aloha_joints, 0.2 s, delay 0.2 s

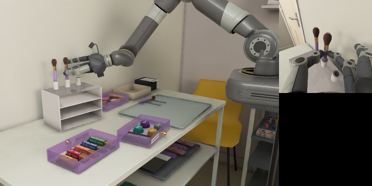R joints 10 50 12 96 -34 -49 119, 866 132 235, 82 50 -26, 53 -85 3, 9, tips 0 -16 176, 30 99 175, 0 15 178, -30 95 176. Torso joints 775. Base. Camera 91 1086 460, 38 -88 -26, -92 -40 1
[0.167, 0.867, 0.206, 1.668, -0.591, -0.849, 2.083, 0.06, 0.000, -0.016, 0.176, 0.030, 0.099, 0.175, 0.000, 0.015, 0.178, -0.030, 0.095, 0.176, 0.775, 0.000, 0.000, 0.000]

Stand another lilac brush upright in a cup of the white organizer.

[0.168, 0.867, 0.206, 1.669, -0.591, -0.849, 2.082, 0.13, 0.000, -0.024, 0.176, 0.030, 0.106, 0.171, 0.000, 0.022, 0.178, -0.030, 0.102, 0.172, 0.775, 0.000, 0.000, 0.000]
